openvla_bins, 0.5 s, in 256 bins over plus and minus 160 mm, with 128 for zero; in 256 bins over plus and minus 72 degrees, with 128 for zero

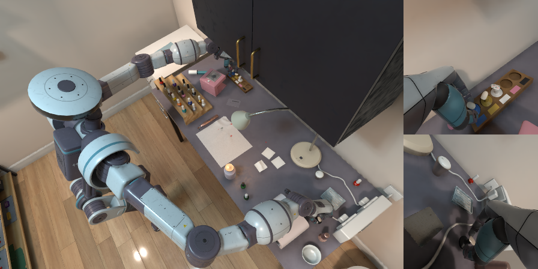R 558 400 1200, 25 75 62, 94 -34 3, 13, tips 22 34 153, 23 81 155, 8 54 93. L 217 -442 1749, 22 66 72, -94 35 -3, 8, tips 22 -37 153, 24 -76 155, 9 -55 81. Base. Camera 1339, -16 -50 -85

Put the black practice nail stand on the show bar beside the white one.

128 128 128 128 128 128 13 128 132 128 128 124 127 128 128 128 127 128 128 128 128 128 27 127 129 128 128 126 129 128 128 133 128 128 128
